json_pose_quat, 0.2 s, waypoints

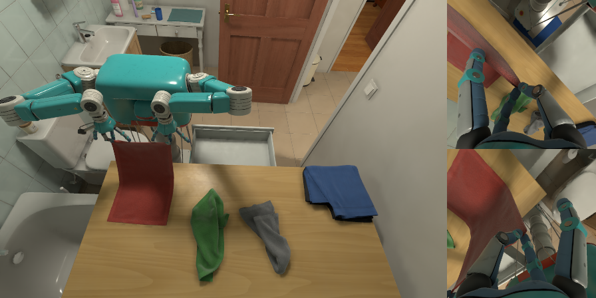R 303 -112 1076, 8 0 -100, -100 1 -8, 0, tips 0 -7 125, 75 0 122, 0 6 127, -75 0 122. L 303 151 1087, 8 0 -100, -100 0 -8, 0, tips 0 2 123, 77 0 122, 0 -10 123, -83 0 119. Base. Camera 883 376 1881, -57 2 -82, -3 100 4
{"right": {"position": [0.303, -0.112, 1.076], "rotation": [0.031, -0.705, 0.708, -0.028], "gripper": 0.000, "thumb": [0.000, -0.007, 0.125], "index": [0.075, 0.000, 0.122], "middle": [0.000, 0.006, 0.127], "ring": [-0.075, 0.000, 0.122]}, "left": {"position": [0.303, 0.151, 1.087], "rotation": [0.028, -0.707, 0.706, -0.031], "gripper": 0.000, "thumb": [0.000, 0.002, 0.123], "index": [0.077, 0.000, 0.122], "middle": [0.000, -0.010, 0.123], "ring": [-0.083, 0.000, 0.119]}, "base": [0.000, 0.000, 0.000]}

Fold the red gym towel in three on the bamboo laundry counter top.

{"right": {"position": [0.301, -0.111, 1.066], "rotation": [0.024, -0.705, 0.708, -0.027], "thumb": [0.000, 0.019, 0.106], "middle": [0.000, -0.034, 0.095]}, "left": {"position": [0.304, 0.152, 1.075], "rotation": [0.024, -0.707, 0.706, -0.027], "thumb": [0.000, -0.020, 0.106], "index": [0.076, 0.000, 0.122], "middle": [0.000, 0.021, 0.099], "ring": [-0.085, 0.000, 0.117]}}
